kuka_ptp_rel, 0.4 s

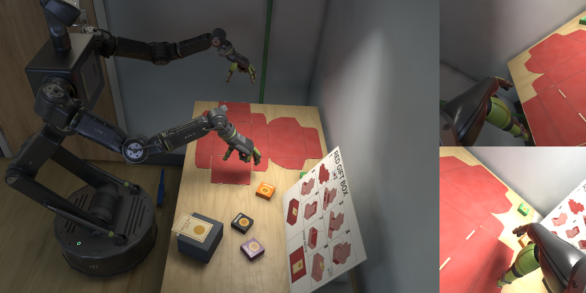R joints 61 12 -30 57 24 -77 18, 687 -179 865, -6 0 -100, 100 0 -6, 96, tips 15 -12 123, 23 106 124, 6 106 125, -10 40 66, -21 39 59. L joints 61 27 -28 66 37 -78 16, 677 284 926, 2 -9 -100, -100 -4 -1, 96, tips 15 12 123, 23 -106 124, 6 -106 125, -10 -40 66, -22 -39 60. Torso joints 370. Base. Camera 641 -1244 1888, -2 74 -67, 100 5 2

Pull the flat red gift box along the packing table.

R: PTP_REL {A1 0.06, A2 0.02, A3 0.01, A4 0.13, A5 0.01, A6 -0.16, A7 0.02}
L: PTP_REL {A1 0.30, A2 -6.94, A3 -0.05, A4 -9.80, A5 -5.78, A6 3.13, A7 -4.82}
SET_torso({t1 -1.0})
